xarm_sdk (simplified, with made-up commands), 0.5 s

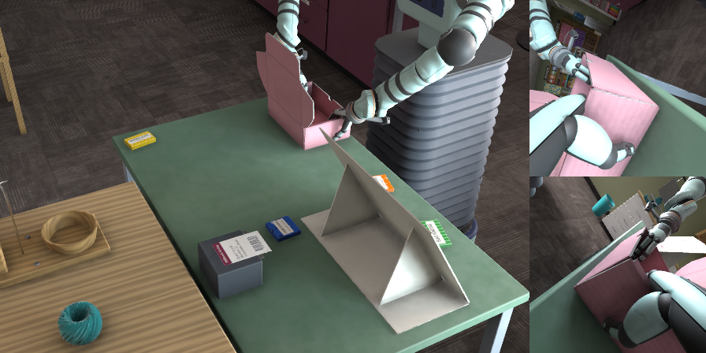R 458 -109 821, 20 10 -97, 0 100 10, 9, tips 13 31 102, 18 52 104, 4 53 103. L 462 115 820, 35 -12 -93, 4 99 -11, 4, tips 14 -29 104, 20 -45 104, 3 -46 105. Base. Camera 1421 1503 1901, -38 -71 -59, -88 47 0
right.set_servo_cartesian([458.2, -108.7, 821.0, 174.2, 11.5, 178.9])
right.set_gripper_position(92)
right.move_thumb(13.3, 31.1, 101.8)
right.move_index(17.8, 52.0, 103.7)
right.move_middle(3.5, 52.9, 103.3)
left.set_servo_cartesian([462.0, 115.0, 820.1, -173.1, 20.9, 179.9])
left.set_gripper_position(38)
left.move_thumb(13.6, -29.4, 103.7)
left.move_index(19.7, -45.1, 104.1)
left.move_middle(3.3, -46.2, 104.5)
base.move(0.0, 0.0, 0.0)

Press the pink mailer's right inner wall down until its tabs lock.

right.set_servo_cartesian([458.7, -112.0, 822.5, 164.1, 11.6, 179.0])
right.set_gripper_position(0)
right.move_thumb(15.6, 52.8, 93.2)
right.move_index(16.6, 36.2, 98.3)
right.move_middle(3.4, 44.7, 101.2)
left.set_servo_cartesian([461.4, 114.7, 815.6, -172.9, 21.0, 179.6])
left.set_gripper_position(0)
left.move_thumb(16.5, -56.4, 90.7)
left.move_index(16.4, -30.9, 96.9)
left.move_middle(4.1, -41.1, 102.4)
base.move(-0.2, -0.1, 0.0)
